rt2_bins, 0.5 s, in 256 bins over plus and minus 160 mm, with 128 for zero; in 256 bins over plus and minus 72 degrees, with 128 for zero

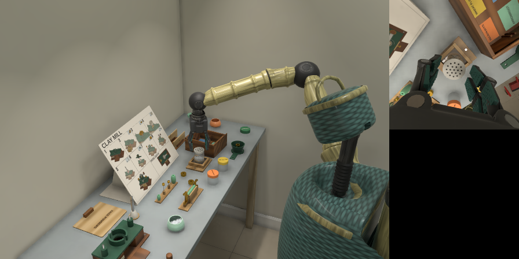R 769 -225 108, 0 0 -100, -71 -71 0, 63. Camera -162 896 956, 58 -67 -46, -77 -64 -2

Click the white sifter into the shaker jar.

0 128 127 120 128 128 128 112
